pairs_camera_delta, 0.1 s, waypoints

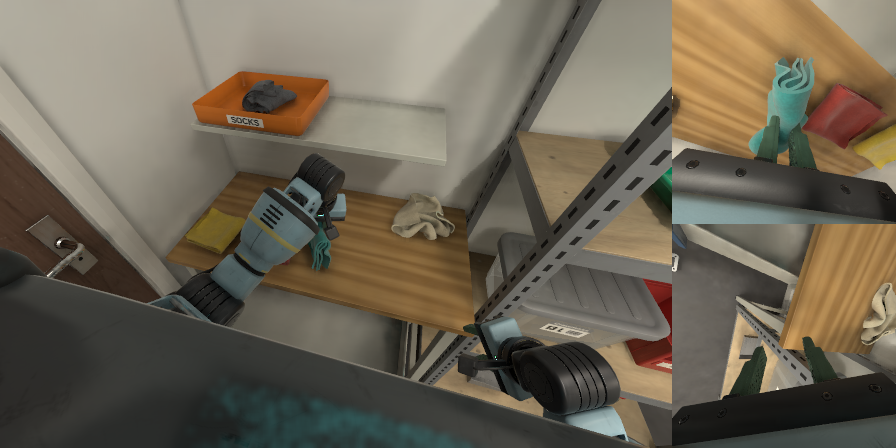R 277 235 530, -1 24 97, -30 -93 23, 48. L -41 9 697, -6 47 88, -100 3 -8, 13. Base. Head 15 47. Camera 1443, 0 -68 -73

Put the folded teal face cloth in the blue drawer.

R: position x=+0 y=+0 z=+0 | L: position x=-10 y=-8 z=-12 rotation rx=+0.5 ry=+1.8 rz=-1.0 grip=-3 | base forward=+0 left=+0 turn_left=+0.0
